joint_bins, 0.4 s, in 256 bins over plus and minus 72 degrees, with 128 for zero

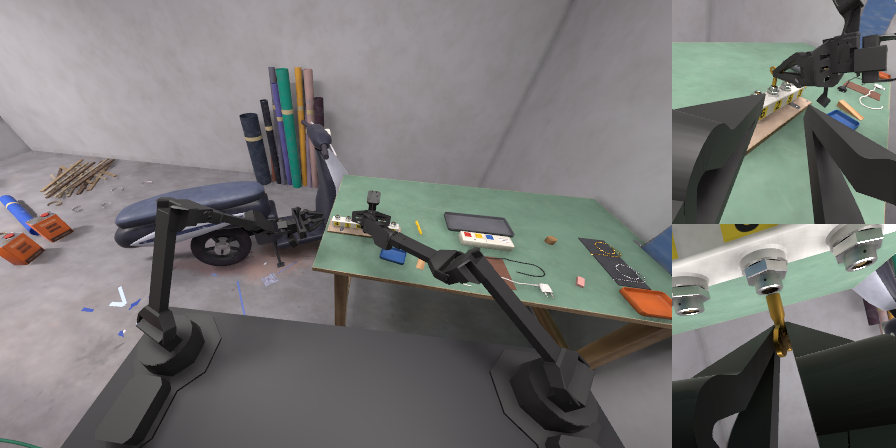R joints 47 62 39 -64 52 82, 642 -58 902, 89 -8 -45, 9 100 0, 5. L joints 20 33 105 127 58 33, 540 143 947, 45 -89 -6, -89 -45 0, 26. Camera -124 10 1514, 74 8 -66, 11 -99 0

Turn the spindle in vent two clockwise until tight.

128 128 130 126 127 129 18 128 128 128 128 128 128 102
